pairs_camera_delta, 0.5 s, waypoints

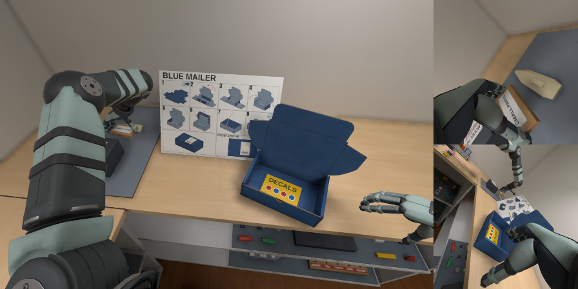R 363 169 428, -18 53 83, -71 -65 26, 81, tips 12 -10 103, 18 89 104, 3 89 106, -11 90 102. L -358 -59 760, 0 69 72, 97 17 -16, 81, tips 12 13 102, 18 -87 105, 4 -84 105, -10 -84 102. Base. Head 28 47. Camera 1414, 0 -68 -73

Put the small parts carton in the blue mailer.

R: position x=+0 y=+0 z=+0 rotation rx=+0.1 ry=-0.1 rz=+0.1 thumb thumb_x=+0 thumb_y=+0 thumb_z=+0 index index_x=+0 index_y=+0 index_z=+1 middle middle_x=+0 middle_y=+0 middle_z=+0 ring ring_x=+0 ring_y=+0 ring_z=+0 | L: position x=+13 y=-28 z=-65 rotation rx=+0.1 ry=+12.5 rz=+12.8 grip=-9 thumb thumb_x=-1 thumb_y=-8 thumb_z=+2 index index_x=+0 index_y=+6 index_z=+2 middle middle_x=+0 middle_y=+7 middle_z=+0 ring ring_x=+0 ring_y=+3 ring_z=+1 | base forward=+0 left=+0 turn_left=+0.0
